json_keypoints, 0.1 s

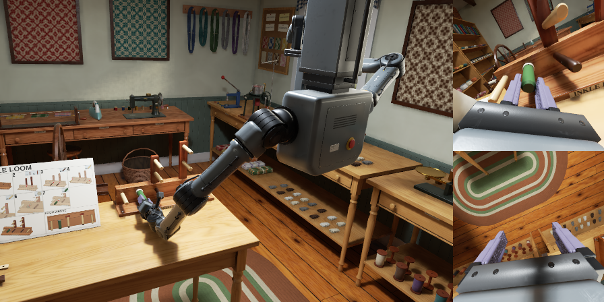R 383 -508 430, 14 5 -99, 91 -41 10, 94. L 624 393 70, 98 -20 -1, -17 -79 -58, 31. Base. Camera -722 1050 836, 72 -61 -33, -63 -78 6
{"right": {"points": [366.5, -514.6, 548.7, 331.5, -484.6, 424.1, 434.8, -531.5, 436.0]}, "left": {"points": [506.5, 417.5, 71.0, 619.6, 372.6, 55.1, 628.4, 413.3, 85.1]}, "base": [0.0, 0.0, 0.000]}

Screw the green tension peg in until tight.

{"right": {"points": [366.5, -514.5, 548.7, 331.6, -484.5, 424.1, 434.8, -531.4, 436.0]}, "left": {"points": [506.7, 417.7, 70.8, 618.4, 366.0, 65.9, 629.8, 419.5, 74.3]}}
